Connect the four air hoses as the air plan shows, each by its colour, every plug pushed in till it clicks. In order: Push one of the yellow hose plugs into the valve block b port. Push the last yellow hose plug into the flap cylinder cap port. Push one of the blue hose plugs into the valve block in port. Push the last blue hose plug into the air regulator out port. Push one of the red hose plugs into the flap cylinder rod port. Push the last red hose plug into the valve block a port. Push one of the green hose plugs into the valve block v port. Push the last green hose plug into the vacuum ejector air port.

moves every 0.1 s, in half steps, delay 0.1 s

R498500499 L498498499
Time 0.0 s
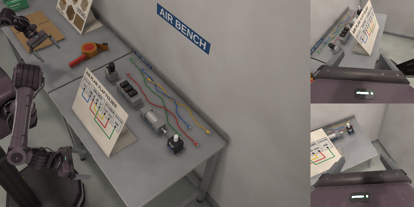C551 R429797412572566523528503404110e386700447 L359792578566563459440511421110e244778599

R503498502497496498500
R510494507490490493500
R526490515477480487500
R541486528465468481500
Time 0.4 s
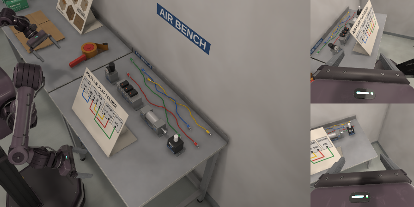C551 R431796414573565523533496406110e386700448 L359792578566563459440511421110e245778599

R558482540449458472500 L498500499
R573476550436448463500
R581472555426442459500
R585470556420442457500e508510549
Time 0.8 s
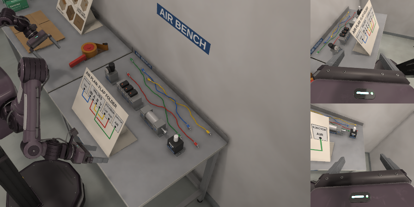C551 R445792424579557524556449435110e388701456 L359792578566563459440511421110e245778599

R587470557418444456500e492502536
R586468559417446455500e490502529
R586468559413448453500e506512538
R589468558412452452500e521522548
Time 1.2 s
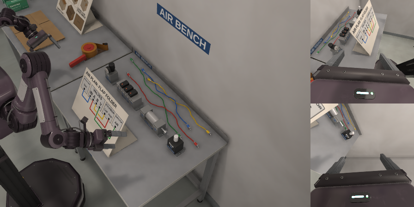C551 R465785437585545527545411506110e388702465 L359792578566563459440511421110e244778599

R590468559412456452500e525530551
R589470561412458452500e529534554
R586470559411460449500e535548563
R582472554411464449500
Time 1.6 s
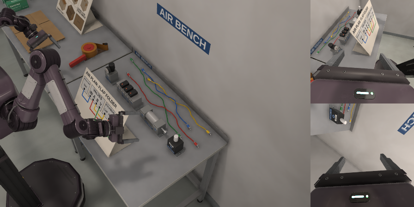C551 R485779451590532531500431572110e393708476 L359792578566563459440511421110e244778599

R568480542423472457500
R550486527442480465500e537580569
R536490515452484472500e547624590
R532494517455484474500e543644583
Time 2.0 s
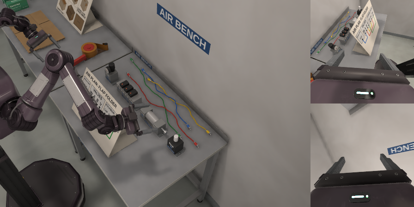C551 R499776460591522535469482593110e401722490 L359792578566563459440511421110e244778599

R532496517453484473500e535652563
R530500513448484469500e523646545
R528504512445482467500e511624527
R529506508437480462500e500604517
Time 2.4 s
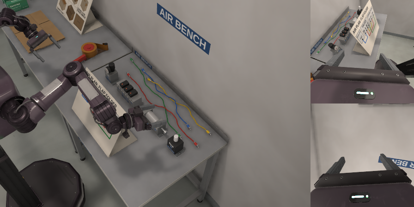C551 R507776464590517539458526587110e409754504 L359792578566563459440511421110e244777599

R532506507428480456500e488572518
R533508508425480454500e488534514
R534508511426482452500e492508509
R535506509429484449500e501500503
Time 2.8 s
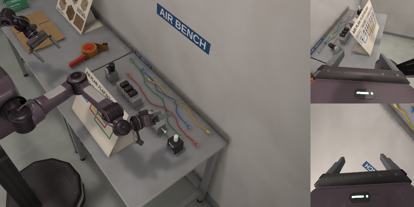C551 R514778467588512546463579550110e409773507 L359792578566563459440511421110e244778599

R535506509427486448500e508500491
R536508508426488445500e522508479
R536506510429490444500e528522470
R525502517429490444500e524540468
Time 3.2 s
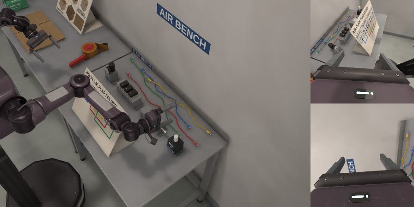C551 R523781470585505552498600494110e411775504 L359792578566563458440511421110e244778599

R511494527426490442500e517558468
R490482539424488441500e510572468
R468470553424486441500e500582468
R446460568423484440500e489592466
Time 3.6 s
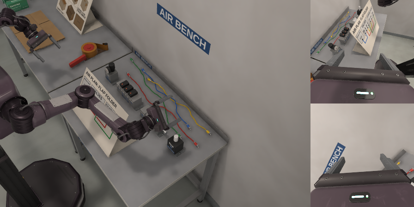C551 R524779478581501558540571443110e415787498 L360792578566563459440511421110e244778599

R431454579423480440500e482596459
R423456578433478449500e487584452
R422462565446480463500e494584421
R424472547461482483500e506592354
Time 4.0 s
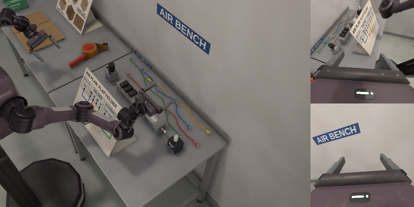C551 R509771494573505568567511427110e411806489 L359792578566563458440511421110e244778599

R425488536475482505500e517566308
R429504526485484521500e521518306
R435510516496490534500e520478322
R446512509501494537500e516460360
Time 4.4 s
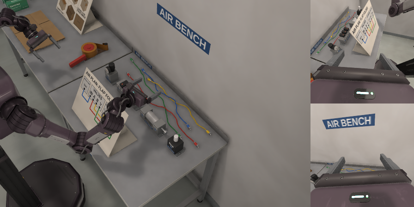C551 R494770501565522573574503433110e414819453 L359792578566563459440511421110e244778599

R462508506501496527500e509462412 L497500501
R478502504501498516500e504474455
R489500502e502488482
hold
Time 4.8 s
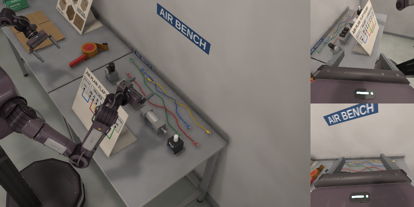C551 R487772502559533574573516434110e416812431 L359792578566563459440511421110e244778599

hold
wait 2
R496498499500500500500
R494496498
hold
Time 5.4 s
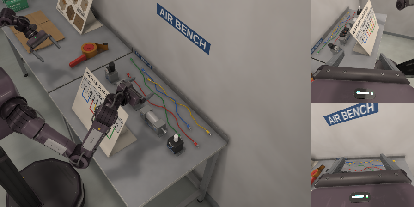C551 R487772502559533574574516434110e416812430 L359792578566563459440511421110e244778599

hold
hold
R498494499 L498496499
R498482499e500482500 L498484499e503486502
R497466498e500466500 L496466499e502466501
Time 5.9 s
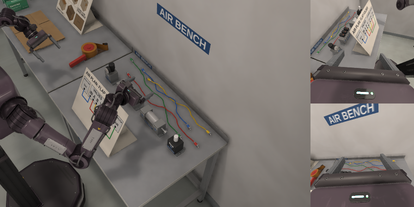C551 R487771502559533574574516434110e417811430 L359792578566563459440511421110e245778599

R497454498e503456499 L494454498e505460503
R496448499e506452499 L497450498e511466505
R496452499e504454501 L498454499e509466504
R498460499e501460503 L498462499e503464502
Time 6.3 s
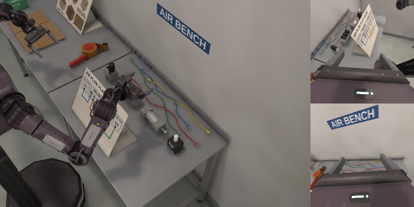C551 R487762502559533574574516434110e417802430 L359783578566563459440511421110e245770599

R498474499e493472503 L497474498e498462499
Re493488503 L496488499
hold
hold
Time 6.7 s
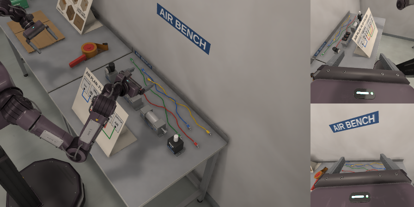C551 R487756502559533574574516434110e416796430 L359777578566563459440511421110e244762599

R498496499
L498498499
B501499500
B505496499
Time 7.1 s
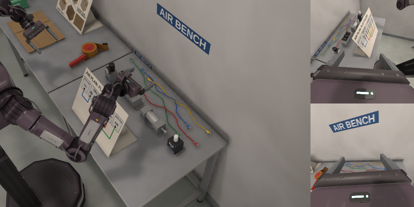C551 R487756502559533574574516434110e416796430 L359777578566563459440511421110e244762599

B511490497
B519483496
B526477495
B532471493
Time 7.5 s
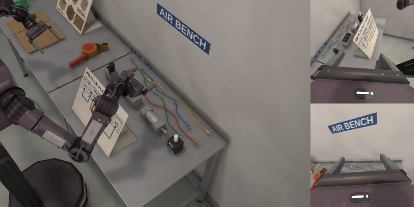C551 R492755501559533573573516434110e422796429 L365777578566562458439511421110e252763599

B537466492
B542463491
B545460491
B547457490
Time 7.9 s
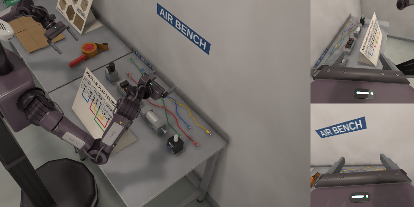C551 R516756497561533572571516432110e443796427 L391777577565563456437511423110e276763601

B548456490
B549456490
B549456490
B547458490
